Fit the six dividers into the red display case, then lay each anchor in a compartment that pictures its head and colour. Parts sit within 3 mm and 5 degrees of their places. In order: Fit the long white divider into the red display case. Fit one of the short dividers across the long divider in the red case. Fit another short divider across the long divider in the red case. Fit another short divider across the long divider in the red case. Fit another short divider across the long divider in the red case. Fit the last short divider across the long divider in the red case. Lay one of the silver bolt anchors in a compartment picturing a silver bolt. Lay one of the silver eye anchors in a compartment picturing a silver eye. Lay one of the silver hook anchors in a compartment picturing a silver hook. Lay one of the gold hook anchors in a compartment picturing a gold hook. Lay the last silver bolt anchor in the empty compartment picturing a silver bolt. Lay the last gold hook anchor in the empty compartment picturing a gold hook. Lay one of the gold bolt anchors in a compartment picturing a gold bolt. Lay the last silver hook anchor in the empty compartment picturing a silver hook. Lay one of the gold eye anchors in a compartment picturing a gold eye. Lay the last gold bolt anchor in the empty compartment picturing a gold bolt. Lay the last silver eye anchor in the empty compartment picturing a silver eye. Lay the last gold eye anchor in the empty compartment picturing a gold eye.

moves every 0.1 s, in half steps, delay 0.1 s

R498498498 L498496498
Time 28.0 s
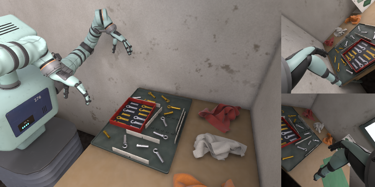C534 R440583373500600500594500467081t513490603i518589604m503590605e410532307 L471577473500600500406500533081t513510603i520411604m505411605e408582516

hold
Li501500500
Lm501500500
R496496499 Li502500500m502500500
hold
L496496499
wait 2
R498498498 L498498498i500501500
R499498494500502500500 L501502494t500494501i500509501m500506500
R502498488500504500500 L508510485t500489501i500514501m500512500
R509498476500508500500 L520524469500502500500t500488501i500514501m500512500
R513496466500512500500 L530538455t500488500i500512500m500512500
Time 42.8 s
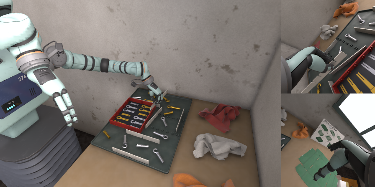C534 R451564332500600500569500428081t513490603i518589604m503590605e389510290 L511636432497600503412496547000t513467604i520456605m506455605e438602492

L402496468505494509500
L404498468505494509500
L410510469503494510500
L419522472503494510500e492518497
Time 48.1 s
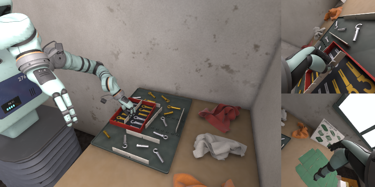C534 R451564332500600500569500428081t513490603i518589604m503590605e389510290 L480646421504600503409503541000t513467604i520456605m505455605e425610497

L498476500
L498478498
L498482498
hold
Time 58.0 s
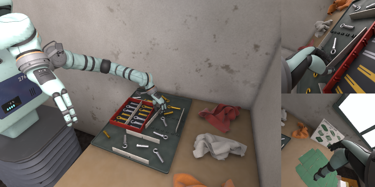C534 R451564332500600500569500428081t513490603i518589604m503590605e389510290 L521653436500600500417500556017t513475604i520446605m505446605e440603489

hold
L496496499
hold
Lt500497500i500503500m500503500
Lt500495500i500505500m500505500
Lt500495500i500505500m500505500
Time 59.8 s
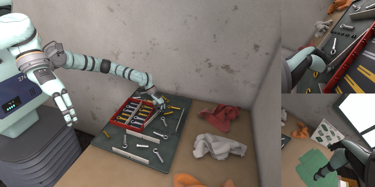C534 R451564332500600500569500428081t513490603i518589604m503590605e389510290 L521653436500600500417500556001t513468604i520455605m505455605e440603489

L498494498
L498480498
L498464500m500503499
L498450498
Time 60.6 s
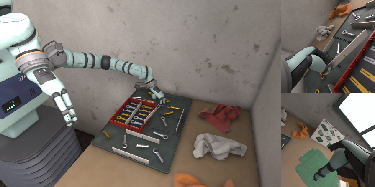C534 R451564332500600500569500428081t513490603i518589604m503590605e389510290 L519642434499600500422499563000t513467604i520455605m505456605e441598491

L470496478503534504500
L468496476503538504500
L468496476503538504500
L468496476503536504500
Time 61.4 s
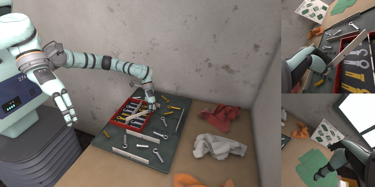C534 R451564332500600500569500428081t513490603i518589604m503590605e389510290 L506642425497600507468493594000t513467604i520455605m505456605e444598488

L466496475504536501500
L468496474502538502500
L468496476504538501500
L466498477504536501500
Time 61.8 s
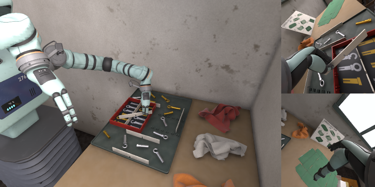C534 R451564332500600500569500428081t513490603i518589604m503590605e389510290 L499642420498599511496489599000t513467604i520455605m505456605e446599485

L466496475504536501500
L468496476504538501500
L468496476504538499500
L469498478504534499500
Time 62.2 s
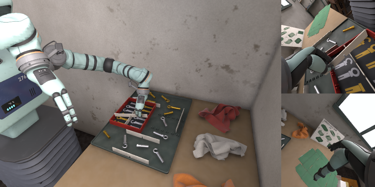C534 R451564332500600500569500428081t513490603i518589604m503590605e389510290 L493642415502599514524486596000t513467604i520455605m505456605e449599481

L473496480504530499500
L480496485502522502500
L487496492502514502500
hold
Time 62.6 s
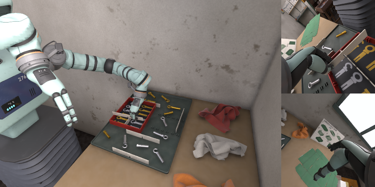C534 R451564332500600500569500428081t513490603i518589604m503590605e389510290 L489642411504599515540484590000t513467604i520455605m505456605e451599479

L496496499500502500500
hold
hold
L498506500503502506500
L498514500503504510500
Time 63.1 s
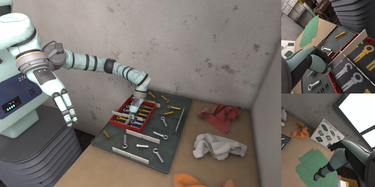C534 R451564332500600500569500428081t513490603i518589604m503590605e389510290 L488642411503599515541485590000t513467604i520455605m505456605e451599478

L500514500503502506500
L500508500
L498504500
L496502499
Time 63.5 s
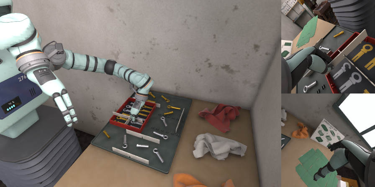C534 R451564332500600500569500428081t513490603i518589604m503590605e389510290 L489645412500599517543485589000t513467604i520455605m505456605e451600476

L498500498
L500500498
L500500498500500498500
L498498500499500496500
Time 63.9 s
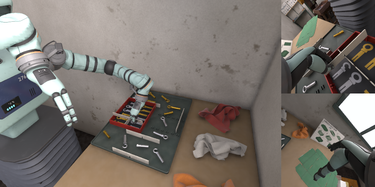C534 R451564332500600500569500428081t513490603i518589604m503590605e389510290 L489646411500599517543485589000t513467604i520455605m505456605e451600476

L496498501497500496500
hold
L495498497
L495500495
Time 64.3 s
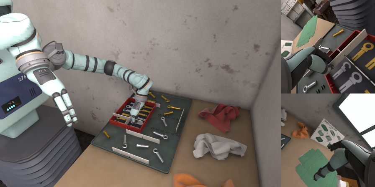C534 R451564332500600500569500428081t513490603i518589604m503590605e389510290 L488647411502599516543485589000t513467604i520455605m505456605e451601477

L495500495
L495498497496500503500
L498498500487500506500
L501498506479500509500
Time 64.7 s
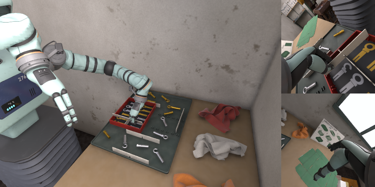C534 R451564332500600500569500428081t513490603i518589604m503590605e389510290 L488647410500599513543488589000t513467603i520455605m505455605e450602477

L501498510477500509500
L501500510479500509500
hold
L498498500496500501500
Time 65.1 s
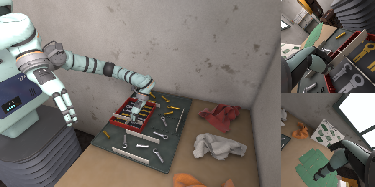C534 R451564332500600500569500428081t513490603i518589604m503590605e389510290 L489647412493600498543505590000t513467603i520455605m505455605e448604478

hold
hold
L500506502492500503500
L501514504487500506500
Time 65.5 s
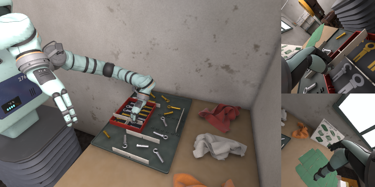C534 R451564332500600500569500428081t513490603i518589604m503590605e389510290 L489648412493600496544507590000t513467603i520455605m505455605e447605478

L498516502490500503500
L498514500
L498508498
L498502498
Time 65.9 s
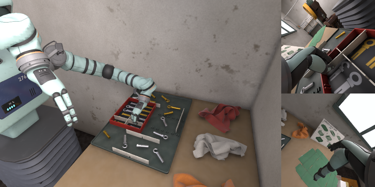C534 R451564332500600500569500428081t513490603i518589604m503590605e389510290 L489652412491599490543513589000t513467603i520455605m505455605e446607477

hold
hold
L491506493508500497500t500495499i499504499
L486512488511500494500t500490497i499506498m500504499
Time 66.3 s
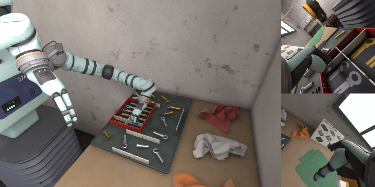C534 R451564332500600500569500428081t513490603i518589604m503590605e389510290 L489652412491599491543512589000t513467603i520455605m505455605e446608477

L486508490508500497500t501485495i498507497m499505498
Lt502483494
Li499505498
Lt503484494
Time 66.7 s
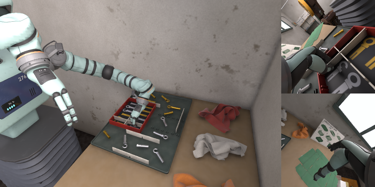C534 R451564332500600500569500428081t513490603i518589604m503590605e389510290 L488654411493600496543507590000t512468604i520457605m504457604e446608477

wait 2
Lt501492497i499503499m500502499
Lt499500500i499500500m500501500
Lt500501500i500499500m500499500
Lt500501500i500498500m500498500
Lt500501500i500497500m500497500
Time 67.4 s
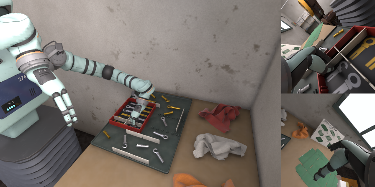C534 R451564332500600500569500428081t513490603i518589604m503590605e389510290 L487654411493600496543507590002t511471605i519457605m504457604e446608477

L498498498t500501499i500496500m500496500
Lt501506500i501491501m500491501
Lt501507500
Lt502507500i500494500m501493501
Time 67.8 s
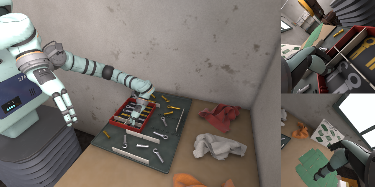C534 R451564332500600500569500428081t513490603i518589604m503590605e389510290 L487654411493600496543507590011t512474604i520449605m504452604e446608477

Lt501506500i500497500m501492501
Lt501505500m501492501
Lm501492501
Lm501493502
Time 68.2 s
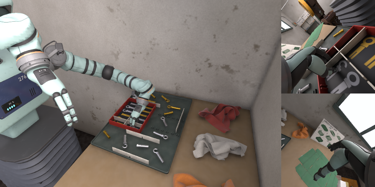C534 R451564332500600500569500428081t513490603i518589604m503590605e389510290 L487654411493600496543507590020t513479604i520446605m505446604e446608477

Lt500500501m500498501
Lt500493499i499503499m500502499
Lt500487497i499506498m499506498
L498488498t501483496i499507498m499507498
L498474498
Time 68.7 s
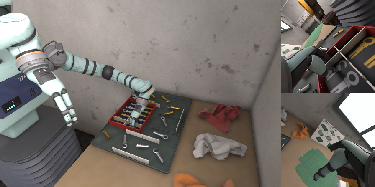C534 R451564332500600500569500428081t513490603i518589604m503590605e389510290 L487654411493600496543507590009t513471603i519450604m505449604e446608477

L498460498t499507503i501495502m500496502
L499448496t499512503i501493502m501494502
L508456483502500498500t499512503
L521476465503498495500t499505501
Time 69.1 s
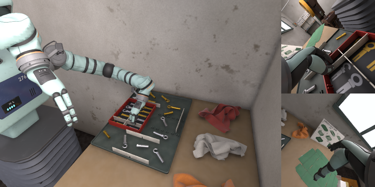C534 R451564332500600500569500428081t513490603i518589604m503590605e389510290 L488646410493600496543506590015t513474604i520447605m505447605e449603477

L534492442503498495500t500501500
L545496423503498493500t500499500
L545500421503498493500
L538508432503496493500t500499500
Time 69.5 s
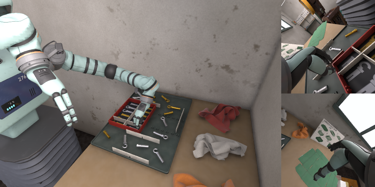C534 R451564332500600500569500428081t513490603i518589604m503590605e389510290 L497644397497600499543503590018t513477605i520446605m506446605e456603462

L525512452503498493500
L511514476
L501510494
hold
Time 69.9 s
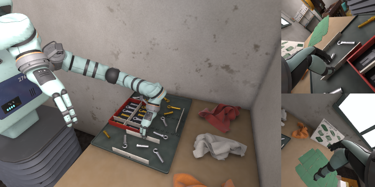C534 R451564332500600500569500428081t513490603i518589604m503590605e389510290 L502648388499600500542500591018t513476605i520446605m506446605e458603454

hold
L498498500
hold
hold
L498500502500498498500
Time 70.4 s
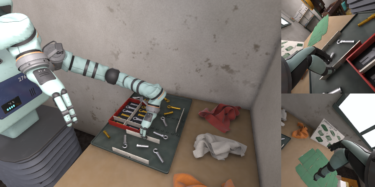C534 R451564332500600500569500428081t513490603i518589604m503590605e389510290 L502648388500600500542500591018t513476605i520446605m506446605e458603454

L501504504
L500512502
L498518500
L498516500
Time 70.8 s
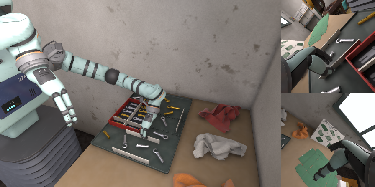C534 R451564332500600500569500428081t513490603i518589604m503590605e389510290 L502651389500600500541500591018t513476605i520446605m506446605e457604454

L498508500
L496502499
hold
hold
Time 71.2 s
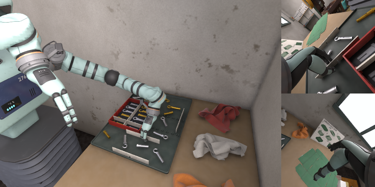C534 R451564332500600500569500428081t513490603i518589604m503590605e389510290 L502653389500600500541500591018t513476605i520446605m506446605e457605453

hold
Lt500494500i500505500m500505500
hold
Lt500494500i500505500m500505500
Lt500494500i500505500m500505500
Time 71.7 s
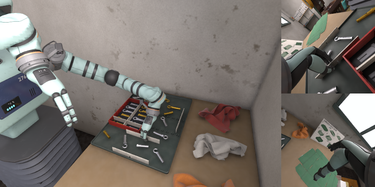C534 R451564332500600500569500428081t513490603i518589604m503590605e389510290 L502653389500600500541500591008t513471605i520450605m506450605e457605453

Lt500495500i500505500m500505500
Lt500494500i500506500m500505500
hold
Lt500498499i500500499m500500499
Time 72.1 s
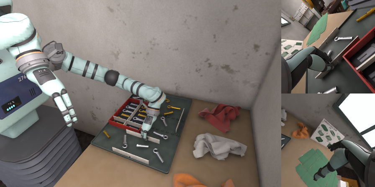C534 R451564332500600500569500428081t513490603i518589604m503590605e389510290 L502653389500600500541500591000t513467606i521455606m506455606e457605453

hold
hold
hold
Lt501495498i499502499m499502499
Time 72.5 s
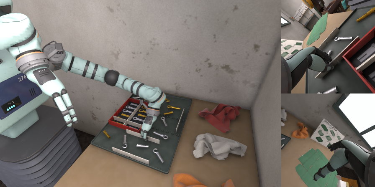C534 R451564332500600500569500428081t513490603i518589604m503590605e389510290 L502653389500600500541500591001t513467605i520454605m506453605e457605453

L498494500i499503499
L498480500m499503499
L496464503
L491446509
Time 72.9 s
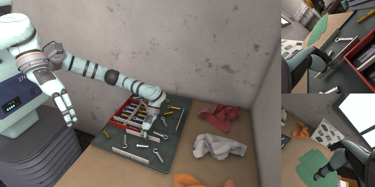C534 R451564332500600500569500428081t513490603i518589604m503590605e389510290 L502649389500600500541500591000t513466604i520454605m505454605e457604454

L487436522502500500500
L474452546506502499500
L462476568510502499500
L454490584512502498500
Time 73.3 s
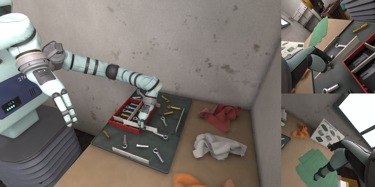C534 R451564332500600500569500428081t513490603i518589604m503590605e389510290 L497640398502600504541495591000t513466604i520454605m505454605e456600467

L451496590512502498500
L452502586512502498500
L456506575510502501500
L467508553508502501500
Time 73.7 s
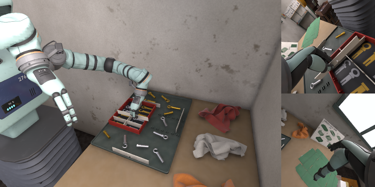C534 R451564332500600500569500428081t513490603i518589604m503590605e389510290 L487641417505599512542487590000t513466604i520454605m505454605e448597484

L480508531506502501500
L492504513
L497498505
Lt500495498
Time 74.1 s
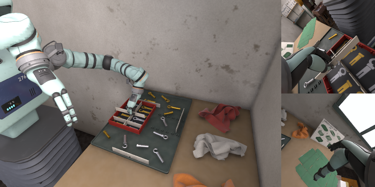C534 R451564332500600500569500428081t513490603i518589604m503590605e389510290 L485642421504599515543485589000t513466604i520454605m505454605e446596487

hold
L496498499502500500500
L498506498508504499500
L498512498514506496500
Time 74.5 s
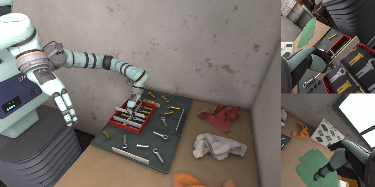C534 R451564332500600500569500428081t513490603i518589604m503590605e389510290 L485643422505598517544482588000t513466604i520454605m505454605e447596486

L498510498510504497500
L498508498
L498506498
L498504498
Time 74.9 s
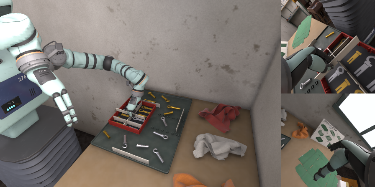C534 R451564332500600500569500428081t513490603i518589604m503590605e389510290 L485646421506597521545478586000t513466604i520454605m505454605e447597485

hold
L500498498
L500498498500500498500
L498500498499500496500e496512499
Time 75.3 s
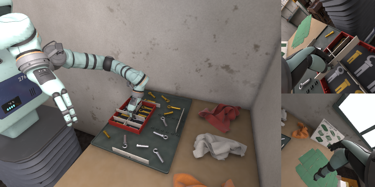C534 R451564332500600500569500428081t513490603i518589604m503590605e389510290 L485646421507598521545478586000t513466604i520454605m505454605e447597485

L496500501499500496500
hold
L495498497
L495498495
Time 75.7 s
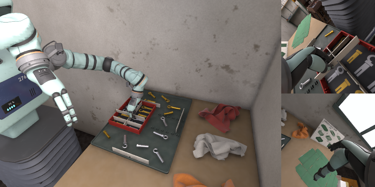C534 R451564332500600500569500428081t513490603i518589604m503590605e389510290 L485647421508597521545478587000t513466604i520454605m505454605e446599485

L495498495498500500500
L495498495494500501500t499496499
L498498500487500506500
L501498506479500509500
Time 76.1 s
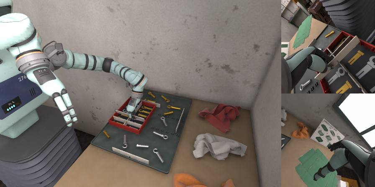C534 R451564332500600500569500428081t513490603i518589604m503590605e389510290 L485647420506599516545483588000t512466604i520454605m505454605e445600485

L501500508477500511500
L501500508481500511500
L501498504489500506500
L498498502496500501500
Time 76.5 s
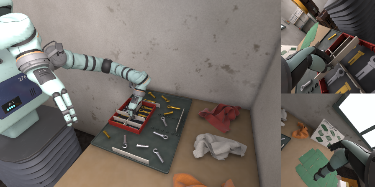C534 R451564332500600500569500428081t513490603i518589604m503590605e389510290 L485648422499600502546499589000t512466604i520454605m505455605e443602486

hold
L498496498
L498498498
L498506500496500503500
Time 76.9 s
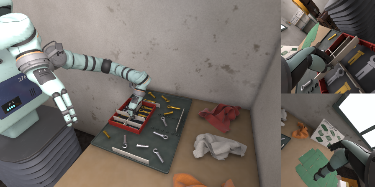C534 R451564332500600500569500428081t513490603i518589604m503590605e389510290 L485648422499600502546499589000t512466604i520454605m505455605e443602486

L498512500493502505500
L498514500
L498514500
L498508498
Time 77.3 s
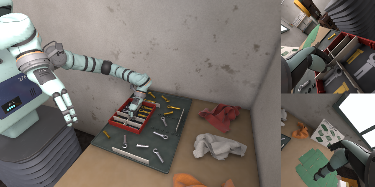C534 R451564332500600500569500428081t513490603i518589604m503590605e389510290 L485651422497600498547503588000t512466604i520454605m505455605e442604485

L498504498
hold
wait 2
Lt500497500i500501500m500501500
Lt500501500i500501500m500501500
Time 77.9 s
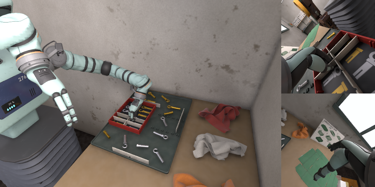C534 R451564332500600500569500428081t513490603i518589604m503590605e389510290 L485652422497600498547503588000t512467604i520454605m505455605e442605485

Li500499500m500499500
Lt500502500i500498500m500498500
Lt500502500i500497500m500497500
Lt500503500i500497500m500497500
